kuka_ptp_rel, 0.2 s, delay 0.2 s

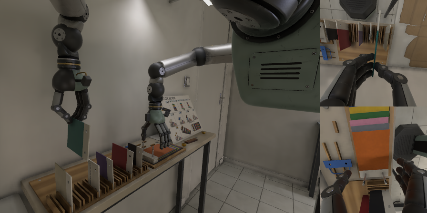R joints 93 14 -111 96 -69 1 -9, 487 -31 907, -1 1 -100, -100 -2 1, 109, tips 0 -64 145, 23 62 147, 0 62 147, -23 62 147. L joints 118 47 -122 102 -74 17 53, 534 296 1049, 0 -2 -100, -2 100 -2, 0, tips 0 9 144, 23 -6 146, 0 -6 146, -23 -7 146. Torso joints 799. Base. Camera 28 496 1166, 63 -77 -14, -77 -64 5

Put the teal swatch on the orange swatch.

R: PTP_REL {A1 6.19, A2 0.68, A3 -0.50, A4 3.50, A5 1.30, A6 4.38, A7 -4.26}
L: PTP_REL {A1 0.01, A2 0.97, A3 0.63, A4 0.06, A5 0.76, A6 1.06, A7 -0.39}
SET_torso({t1 -4.4})
